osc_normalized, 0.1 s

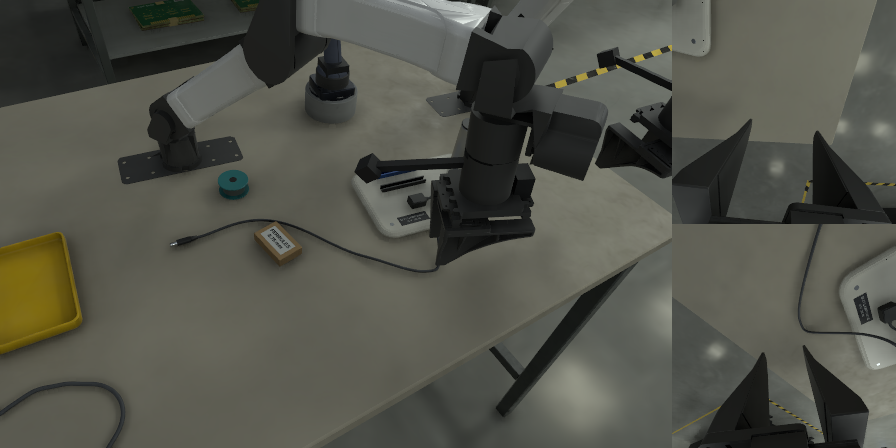R 438 -42 93, 9 9 -99, -92 38 -5, 45. L 398 297 119, -4 2 -100, -1 100 2, 75. Camera 743 -349 557, -60 31 -73, 39 92 7

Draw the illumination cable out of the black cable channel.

[-0.004, -0.003, 0.008, 0.000, 0.000, 0.000, -0.20, 0.000, 0.000, 0.000, 0.000, 0.000, 0.000, -1.00]
